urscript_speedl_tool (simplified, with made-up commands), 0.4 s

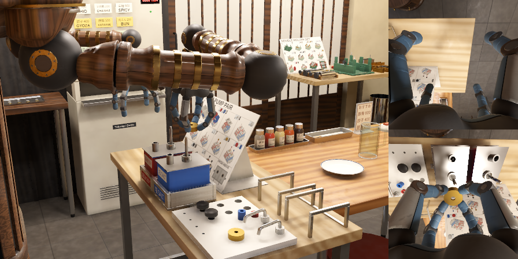R -17 400 1389, -6 99 12, 35 -9 93, 39, tips 0 -30 177, 29 0 177, 0 30 177, -30 0 178. L -255 445 1820, 1 100 -1, -93 1 36, 176, tips 0 98 179, 97 0 179, 0 -98 179, -98 0 179. Base. Camera 639, -1 29 96, 100 2 0

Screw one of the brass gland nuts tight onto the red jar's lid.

right: speedl(in_tool([0.151, 0.177, 0.033, -0.08, 0.06, 0.00]), a=5)
right: rq_move(223)
right: set_thumb([0.000, 0.000, 0.000])
right: set_index([0.000, 0.000, 0.000])
right: set_middle([0.000, 0.000, 0.000])
right: set_ring([0.000, 0.000, 0.000])
left: speedl(in_tool([0.000, 0.000, 0.000, 0.00, 0.00, 0.00]), a=5)
left: rq_move(25)
left: set_thumb([0.000, 0.000, 0.000])
left: set_index([0.000, 0.000, 0.000])
left: set_middle([0.000, 0.000, 0.000])
left: set_ring([0.000, 0.000, 0.000])
set_base([0.000, 0.000, 0.000])
